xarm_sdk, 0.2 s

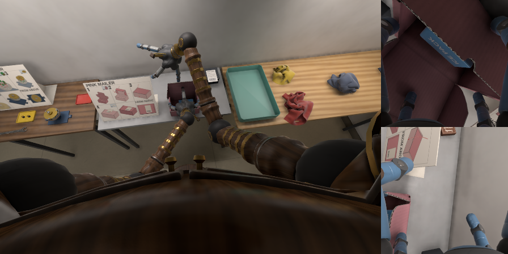R 758 137 355, 30 58 -76, 90 -44 2, 139, tips 0 -80 179, 146 0 158, 0 79 179, -138 3 164. L 654 7 99, 76 5 -65, -65 -4 -76, 188, tips 0 105 179, 104 0 179, 0 -102 179, -104 0 179. Base. Camera 91 -2 1043, 37 -2 -93, -6 -100 0
right.set_servo_cartesian([758.0, 136.7, 354.6, 178.5, -40.6, 65.1])
right.set_gripper_position(605)
right.move_thumb(0.0, -79.6, 179.0)
right.move_index(145.7, 0.4, 157.8)
right.move_middle(0.0, 79.2, 178.8)
right.move_ring(-138.4, 2.9, 163.7)
left.set_servo_cartesian([654.2, 6.8, 99.0, -130.5, 0.0, -86.3])
left.set_gripper_position(816)
left.move_thumb(0.0, 105.2, 178.7)
left.move_index(103.9, 0.0, 179.1)
left.move_middle(0.1, -102.0, 179.4)
left.move_ring(-104.2, -0.2, 179.3)
base.move(0.0, 0.0, 0.0)

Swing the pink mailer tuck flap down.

right.set_servo_cartesian([743.0, 123.1, 337.7, 179.6, -40.1, 64.0])
right.set_gripper_position(607)
right.move_thumb(0.0, -79.5, 179.0)
right.move_index(145.9, 0.4, 158.1)
right.move_middle(0.0, 79.5, 178.8)
right.move_ring(-146.3, -1.2, 157.0)
left.set_servo_cartesian([656.3, 7.7, 95.6, -132.0, -0.1, -86.2])
left.set_gripper_position(830)
left.move_thumb(0.0, 105.0, 178.1)
left.move_index(102.9, 2.2, 179.6)
left.move_middle(-0.3, -105.1, 178.6)
left.move_ring(-101.8, 2.1, 179.8)
base.move(0.0, -0.1, 0.0)
